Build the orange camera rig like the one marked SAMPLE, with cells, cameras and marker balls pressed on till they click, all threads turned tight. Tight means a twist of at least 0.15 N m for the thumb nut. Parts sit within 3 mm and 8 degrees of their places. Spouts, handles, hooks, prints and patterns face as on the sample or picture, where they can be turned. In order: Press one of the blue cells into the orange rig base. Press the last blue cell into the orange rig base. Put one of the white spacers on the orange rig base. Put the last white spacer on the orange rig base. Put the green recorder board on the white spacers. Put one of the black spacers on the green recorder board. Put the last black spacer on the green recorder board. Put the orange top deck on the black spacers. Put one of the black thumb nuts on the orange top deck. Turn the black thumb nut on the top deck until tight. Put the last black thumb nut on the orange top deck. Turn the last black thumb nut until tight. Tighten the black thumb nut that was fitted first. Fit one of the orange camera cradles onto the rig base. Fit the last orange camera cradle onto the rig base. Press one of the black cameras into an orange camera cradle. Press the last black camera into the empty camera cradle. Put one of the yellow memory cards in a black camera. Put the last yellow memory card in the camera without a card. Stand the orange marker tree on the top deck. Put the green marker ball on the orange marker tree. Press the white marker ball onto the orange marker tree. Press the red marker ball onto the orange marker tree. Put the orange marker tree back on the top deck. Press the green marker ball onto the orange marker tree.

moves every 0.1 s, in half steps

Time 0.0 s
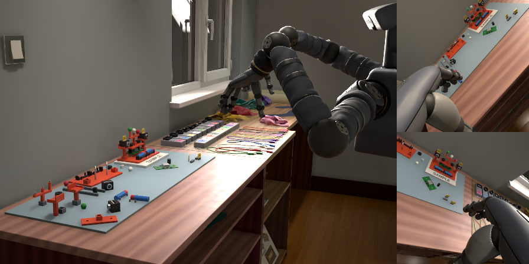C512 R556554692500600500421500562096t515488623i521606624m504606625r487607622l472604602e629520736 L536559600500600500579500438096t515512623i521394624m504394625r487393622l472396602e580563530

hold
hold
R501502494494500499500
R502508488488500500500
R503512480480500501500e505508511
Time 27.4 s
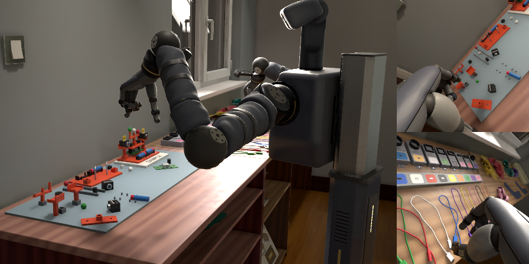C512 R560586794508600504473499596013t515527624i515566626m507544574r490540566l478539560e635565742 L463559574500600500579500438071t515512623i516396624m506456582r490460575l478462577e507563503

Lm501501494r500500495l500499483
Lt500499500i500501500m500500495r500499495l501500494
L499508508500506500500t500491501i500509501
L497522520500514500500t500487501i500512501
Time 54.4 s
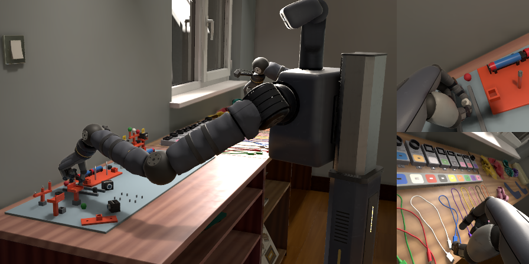C512 R560586794508600504473499596013t515527624i515566626m507544574r490540566l478539560e635564742 L399629643506598520595500469001t515464624i516441625m507456565r490459558l479460553e477595570

L511444524
L524434548500506500500
L533430571500508500500m500499499r500499499l500499499
L543442588500510500500
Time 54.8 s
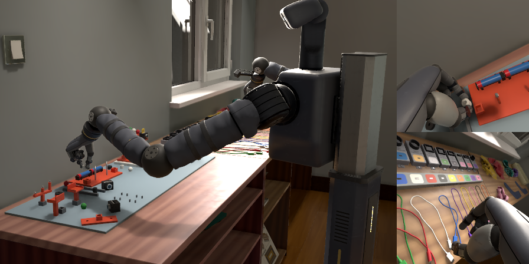C512 R560586794508600504473499596013t515527624i515566626m507544574r490540566l478539560e635564742 L404616654507598520594500465001t515464624i516441625m507455563r490459557l478459551e475591575

L548460599500510500500
L549486601500510498500t503484494r500498499
L546506595500510500500e504494561
L537518573500508500500
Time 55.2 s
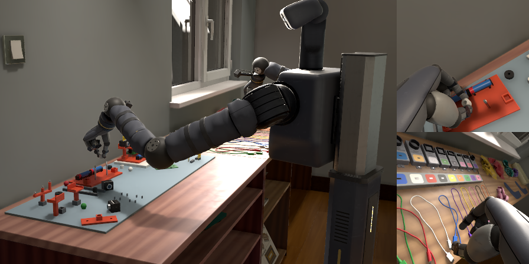C512 R560586794508600504473499596013t515527624i515566626m507544574r490540566l478539560e635564742 L414613673509598519591500458001t515464624i516441625m507455563r490457556l478459551e475589589

L524522549500506500500
L513514526
hold
hold
hold
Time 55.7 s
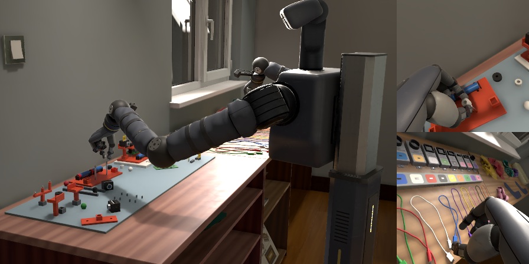C512 R560586794508600504473499596013t515527624i515566626m507544574r490540566l478539560e635564743 L417616680509598519590500456001t515464624i516441625m507455563r490457556l478459551e476589594

hold
L500502500499500504500
L500504500501500508500
L500508500
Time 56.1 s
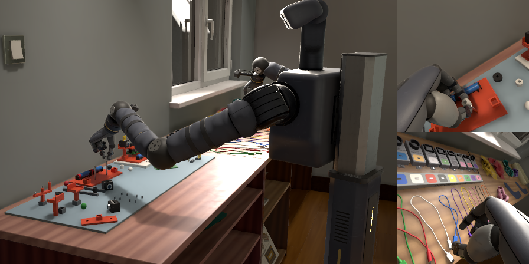C512 R560586794508600504473499596013t515527624i515566626m507544574r490540566l478539560e635565743 L417617680506598519590503456001t515464624i516441625m507455563r490457556l478459551e477590593

L500510500
L500510500500500502500
L500512500
L500512498500500500500
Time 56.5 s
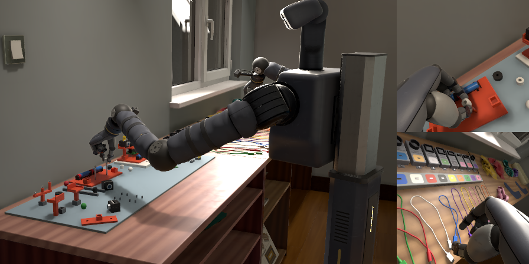C512 R560586794508600504473499596013t515527624i515566626m507544574r490540566l478539560e635565743 L417619680505598519590504456001t515464624i516441625m507455563r490457556l478459551e477592592

L500510498
L500510500
L500510500
L500510500t504484495
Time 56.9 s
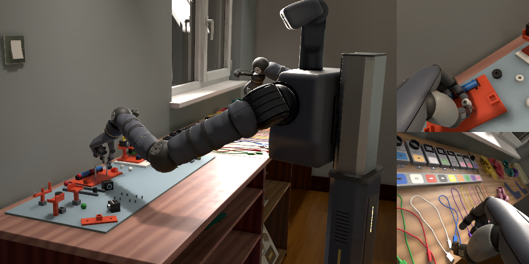C512 R560586794508600504473499596013t515527624i515566626m507544574r490540566l478539560e635565743 L417621680505598519590504456001t515464624i516441625m507455563r490457556l478459551e478592592

L500510500
L500512500
L500512500
L500510500
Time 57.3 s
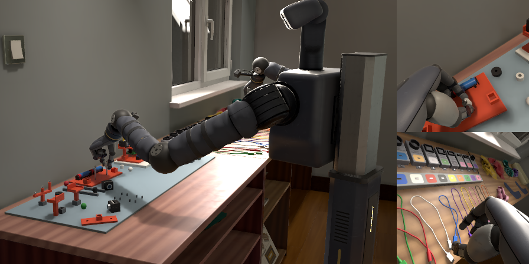C512 R560586794508600504473499596013t515527624i515566626m507544574r490540566l478539560e635565743 L417624680505598519590504456002t517464624i516441625m507455563r490457556l478459551e478593592

L500510500
L500510500
L500512500
L500510500
